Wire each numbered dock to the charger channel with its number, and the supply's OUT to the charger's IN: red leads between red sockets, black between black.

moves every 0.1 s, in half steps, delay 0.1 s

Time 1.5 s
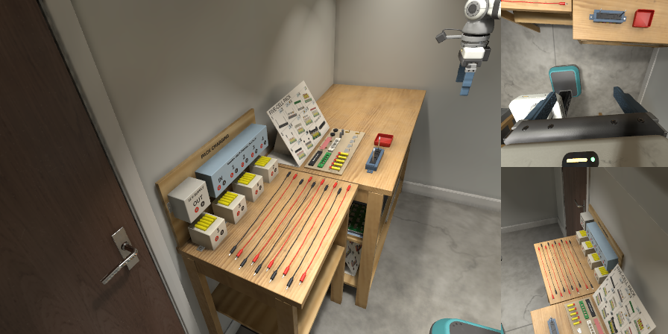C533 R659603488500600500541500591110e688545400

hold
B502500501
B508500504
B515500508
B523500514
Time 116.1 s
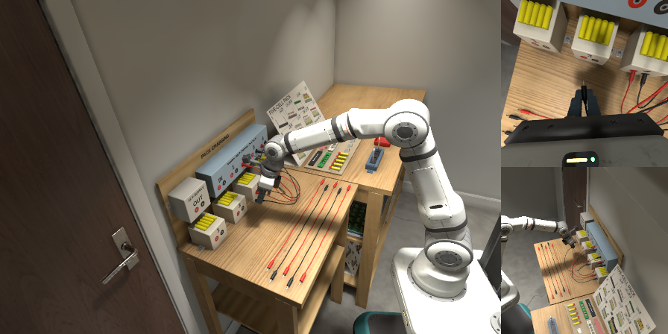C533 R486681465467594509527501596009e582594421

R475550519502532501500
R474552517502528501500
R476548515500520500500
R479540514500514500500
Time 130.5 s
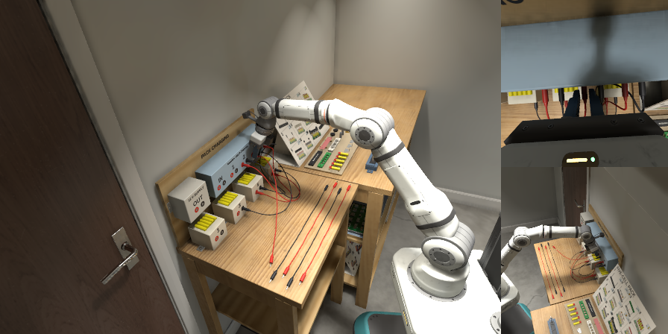C533 R487664518470594518552500585021e574607445

R501498498
R503490497
R511484491500496500500
R525478483500490500500
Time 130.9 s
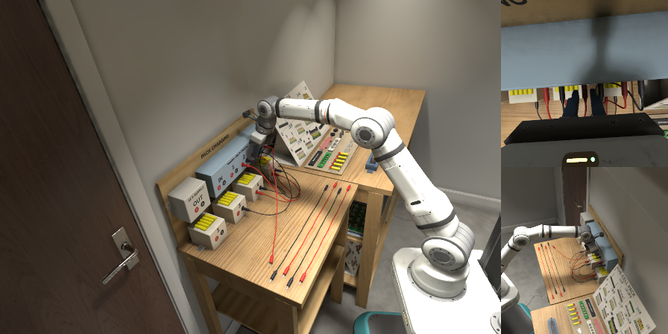C533 R488662517470594518551500586021e575606444

R535480469500482500500
R538486456500474500500
R529498442499468497500
R516508432499462497500
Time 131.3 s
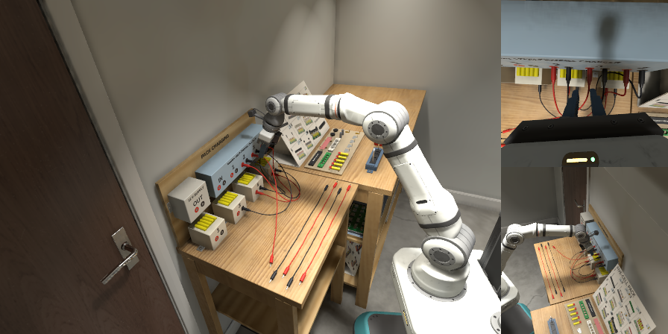C533 R494660510467594513539500592021e580601440

R505514426500460500500
R500518422500460500500
R498518422500460500500
R498520423500460500500
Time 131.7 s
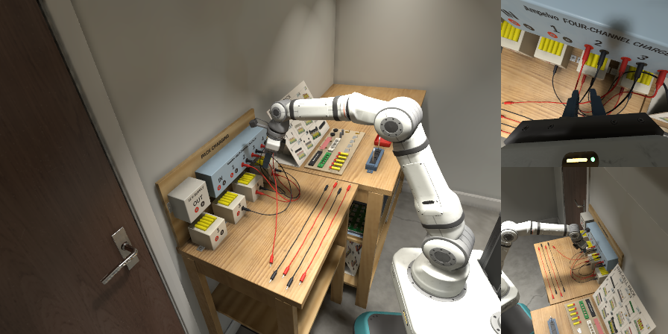C533 R495663492465594503507500600021e586595432

R498520423500460500500
R498522423498460499500
R498524423498460499500
R499526426500460500500
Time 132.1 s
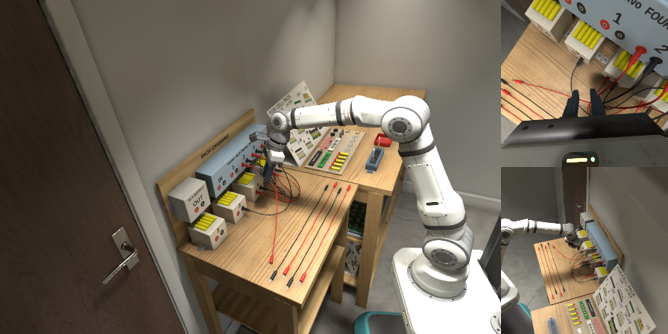C533 R494668476466594492478500598021e588593427

R499526426500460500500
R499526426500460500500
R499526426500460500500
R500526424500460500500
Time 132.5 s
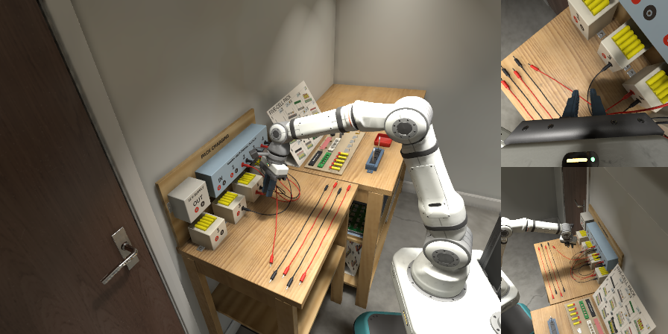C533 R494673463469594485454499589021e588592424

R501526427498460499500
R501528427498460499500
R501528427500460500500
R501526427500458500500
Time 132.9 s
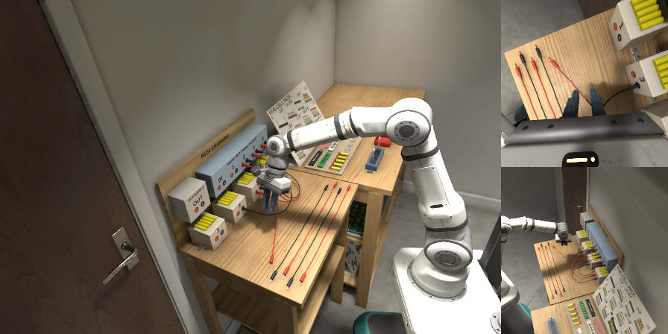C533 R494679445476594475428500569021e586592420

R501526427500460500500
R500528429500460500500
R500532430500460500500
R500536437500460500500
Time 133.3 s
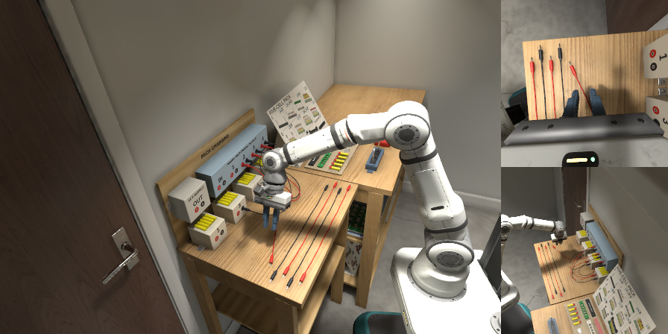C533 R494685430484594470411499545021e583593417

R500542448500464500500
R500546460498468499500
R500540475498476499500
R499530485500486500500
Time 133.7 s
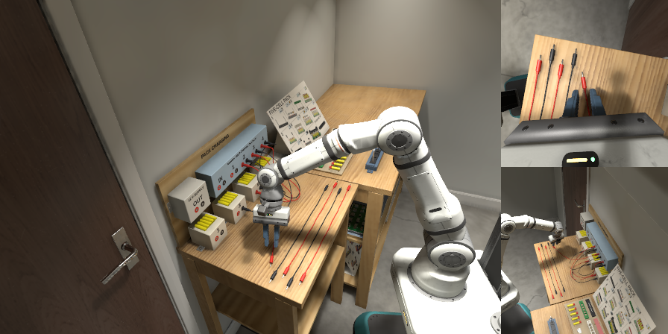C533 R494694421492594466403500523021e577596416

R500516494500494500500
R501506498
hold
hold
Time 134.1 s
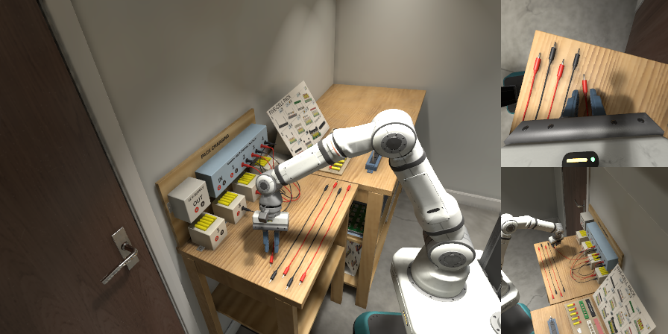C533 R494697420493594466402500521021e576596416

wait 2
R499508497
R498518493
R497528489
R498532487502502501500
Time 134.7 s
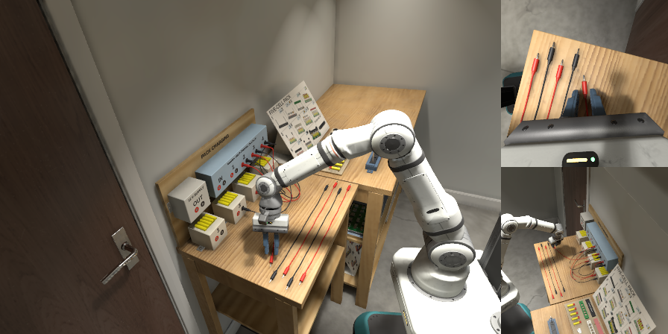C533 R493700419493594466402500521021e574597416

R499526489
R500516494500500500500
hold
R500502500
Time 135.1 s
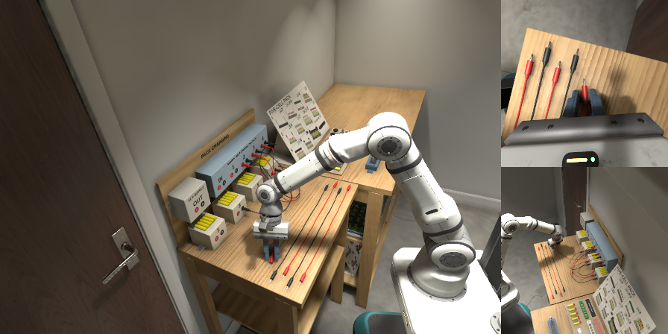C533 R493704417493594466402500521021e572598416

hold
R500500500500500500479
hold
hold
hold
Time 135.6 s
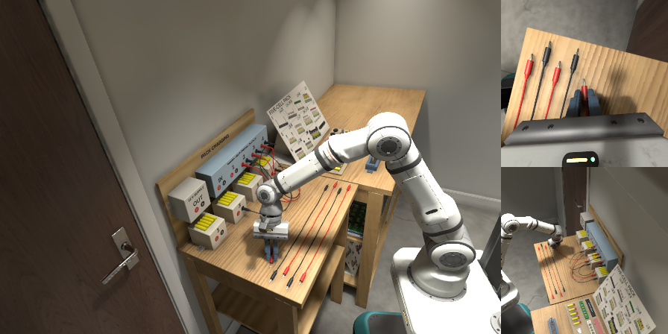C533 R493704417493594466402500521010e572598416

hold
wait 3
R499494502
R501486504500502500500
R501476509500508500500
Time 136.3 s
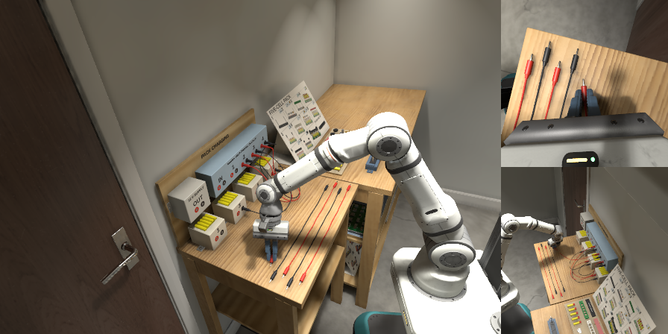C533 R493703418493594466402500522009e573598416

R502466513500516500500
R501458515500524500500
R501452517500530500500
R500454519500536500500
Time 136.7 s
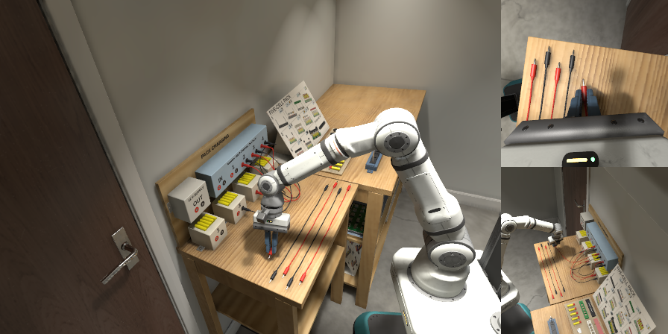C533 R493694421487594468407500537009e579595415

R499456521500538500500
R498462525500538500500
R495468528500538500500
R491478533500540500500
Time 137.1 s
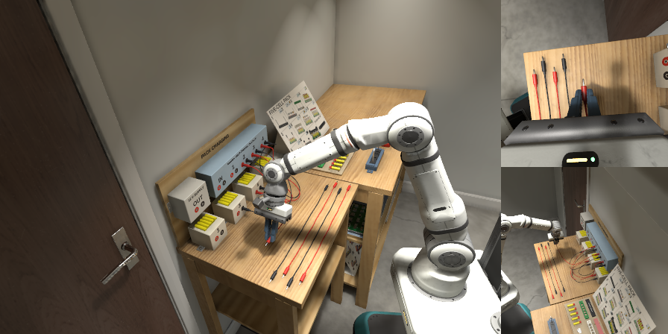C533 R493686426479594473421500561009e585592415

R488484536500540500500
R488488538500538500500
R487488540500538500500
R489488541502538501500
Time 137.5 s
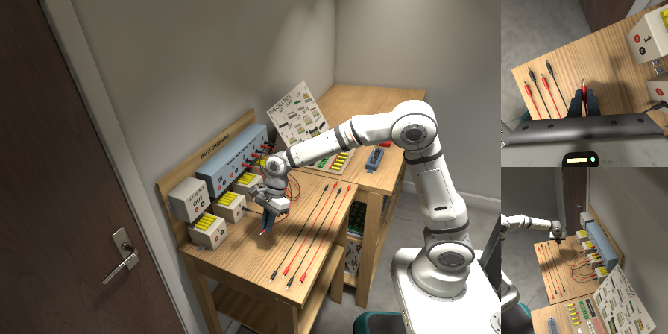C533 R490683434472594479441500581009e586591416

R489488541502540501500
R489488541500540500500
R489488541500538500500
R489490541500538500500
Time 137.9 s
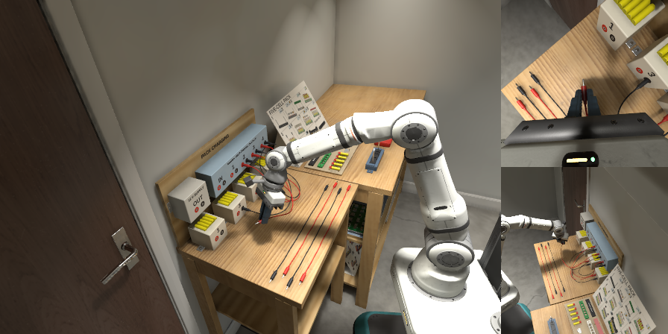C533 R488681443468594488466500594009e587591416

R489488539500538500500
R491488541500538500500
R491490541500540500500
R488496538500540500500
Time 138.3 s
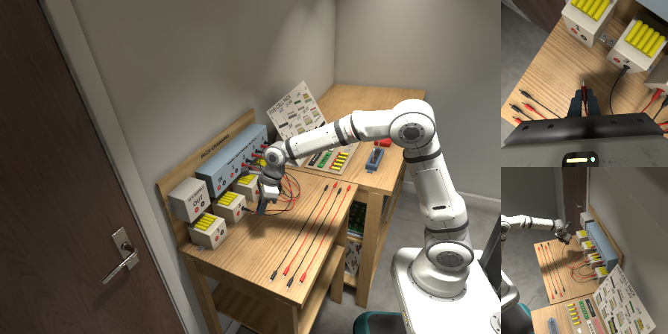C533 R486679451466594498494500600009e586592418

R485504533500538500500
R482514530502538501500
R481524525502538501500
R479532520500538500500
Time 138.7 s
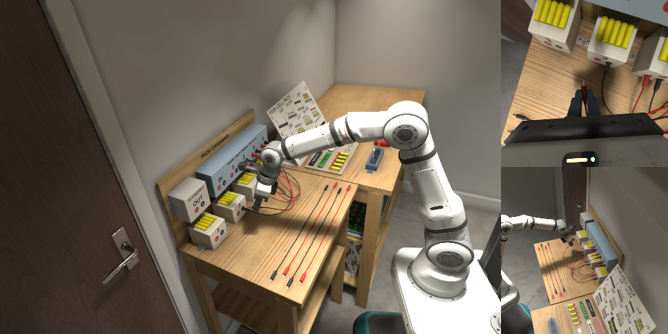C533 R483681457467594508522500598009e582594419

R475538519500538500500
R472544520500536500500
R473546518500530500500
R475544517500522500500
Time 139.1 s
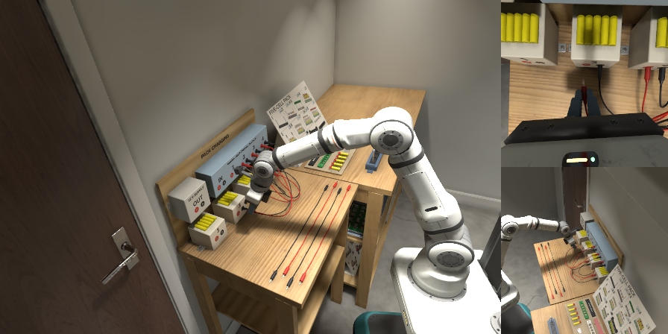C533 R477690462470594516546500589009e574598421

R479536514500514500500
R484524510499508502500
R491512508
R497504503
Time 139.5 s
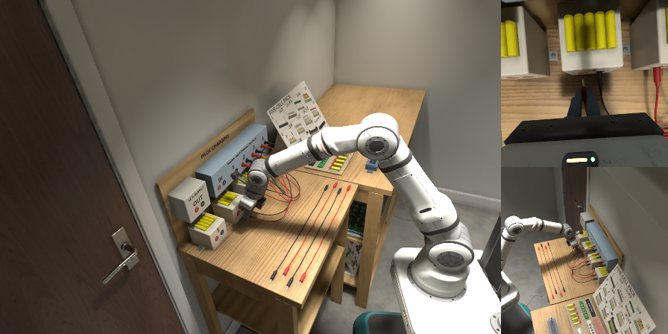C533 R474696464470594517552501585009e569601423

hold
hold
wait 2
R495500503
R489500507
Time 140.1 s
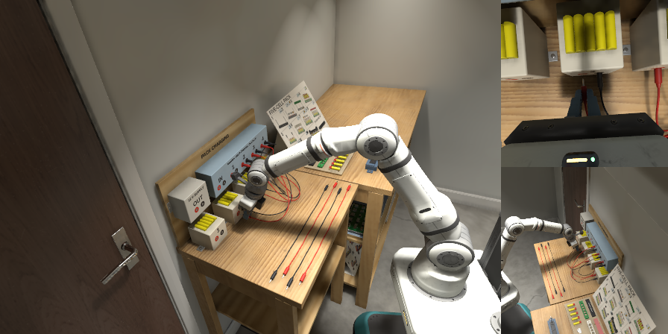C533 R473696464470594517552501585009e569602423

R487500508
R487500508
R484498510
R482500511
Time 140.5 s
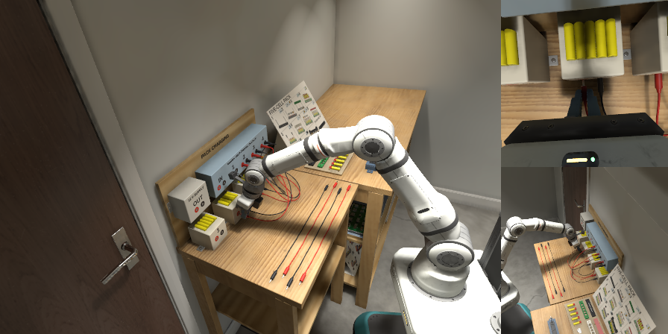C533 R471696466470594517552501585009e567603424

R479500512
R481500513
R479500512
R481500513503502503500
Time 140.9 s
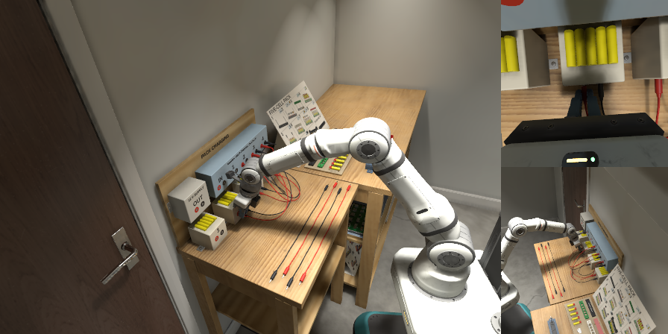C533 R469696467472595516552501585009e565605425

hold
hold
R494500504
R500500500
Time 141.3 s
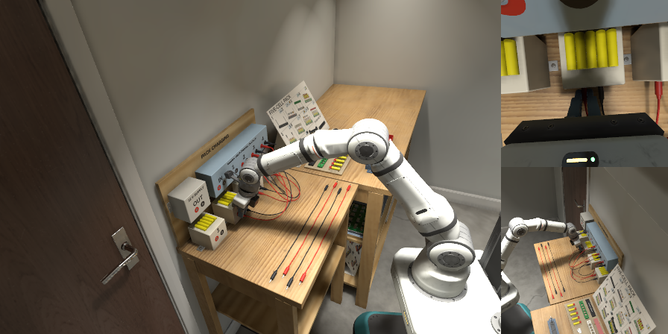C533 R468696467472595517552500585009e564605425

R503500499
hold
hold
R503498499500500500512
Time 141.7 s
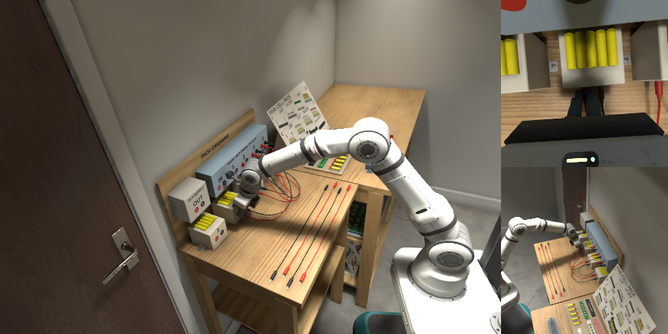C533 R468696467471594518553500585009e565604425

hold
hold
R500500500
hold
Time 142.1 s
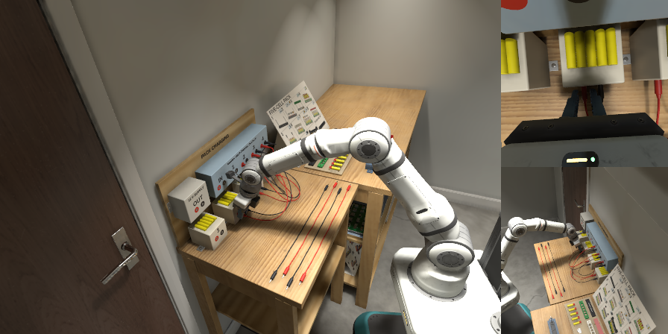C533 R469696467471594518553500585021e565604424

R502494501
R505484497500498500500
R513468492500492500500
R521456486500486500500
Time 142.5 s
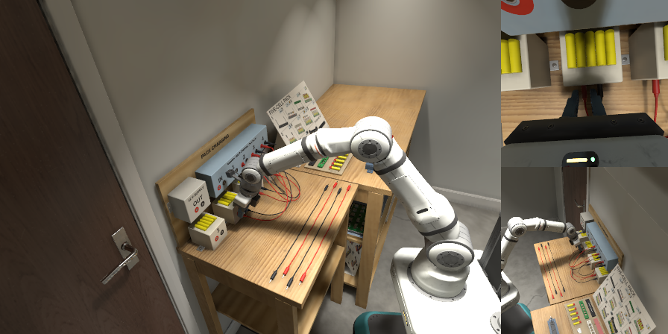C533 R470693466470594517551500586021e567603424

R529442482500480500500
R533436477500472500500
R535438471500466500500
R535448465500462500500
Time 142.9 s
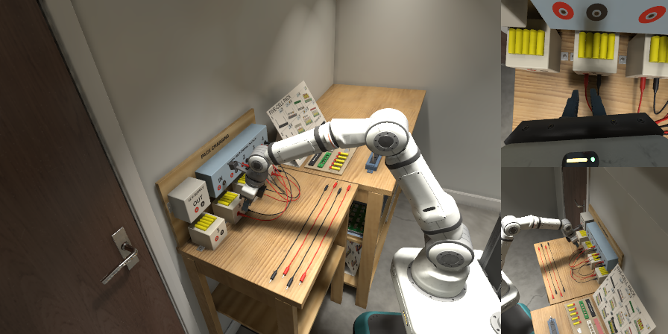C533 R475682462467594513536500593021e574598421

R531464457501462498500
R529482451499462497500
R525500443498460499500
R522510438500460500500
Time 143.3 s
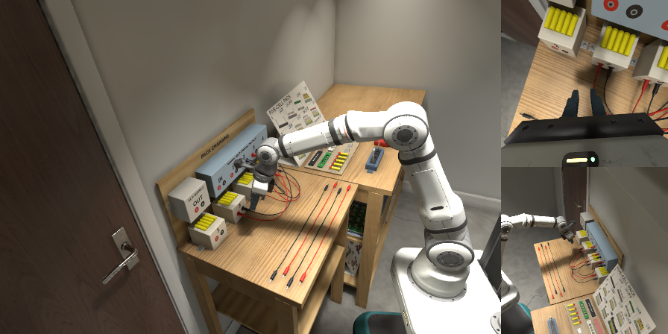C533 R482676451466594502506500600021e584592417

R521514435500462500500
R521516435500462500500
R521518435500462500500
R521516435500460500500
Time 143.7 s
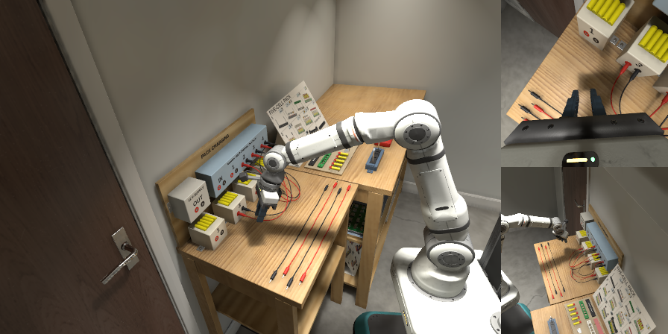C533 R486679439466594494481500598021e587591414

R521516435498460499500
R521516435498462499500
R523516436500462500500
R523516436500462500500
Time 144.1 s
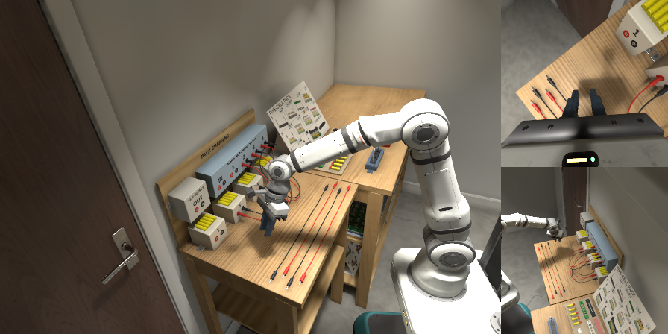C533 R491683424470594483451500587021e590589411

R523518436501462498500
R521520437500462500500
R516526444500460500500
R512532451498462499500
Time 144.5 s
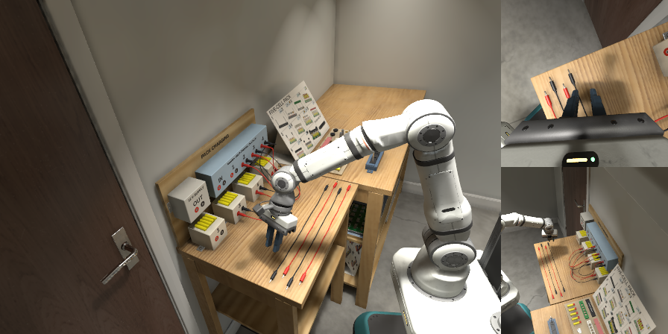C533 R495687411475594476429499570021e590589409

R504540463498468499500
R500542473500474500500
R499532485500480500500
R497522491500488500500
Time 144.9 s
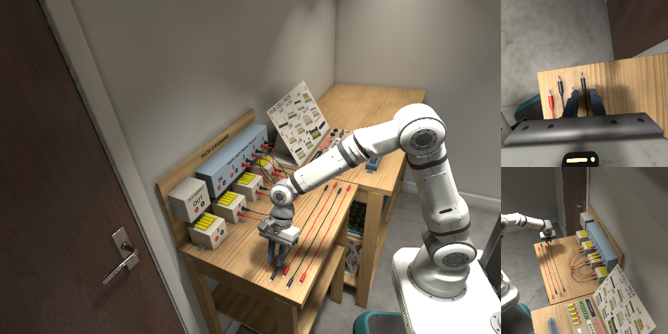C533 R495695405481594472416500554021e585591408

hold
R501502498500498500500
hold
R500500500
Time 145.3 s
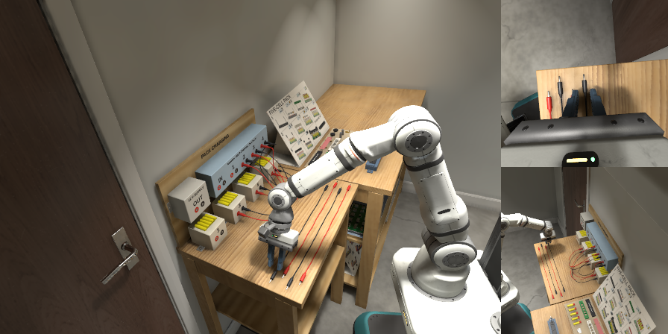C533 R495697404482594471415500552021e584592409

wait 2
R499508497500502500500
R497520495500504500500
R496528492500506500500
R494530492
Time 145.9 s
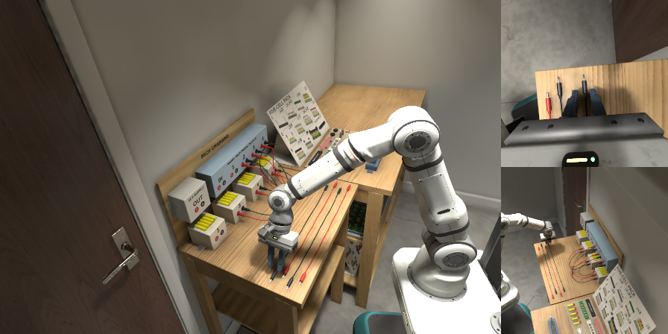C533 R495699404481594471416500554021e582593408

R496524492500502500500
R497516497
hold
R500502500
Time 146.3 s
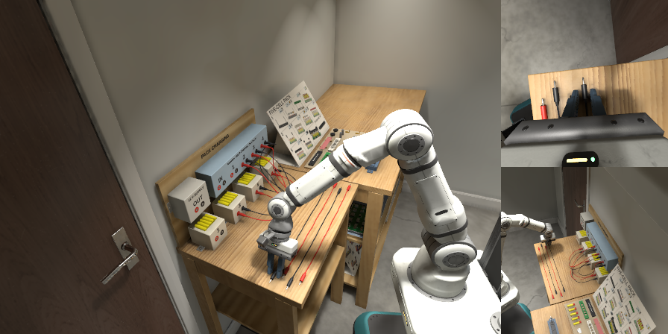C533 R494704403481594472417500555021e579594408

R500500500500500500479
hold
hold
hold
hold
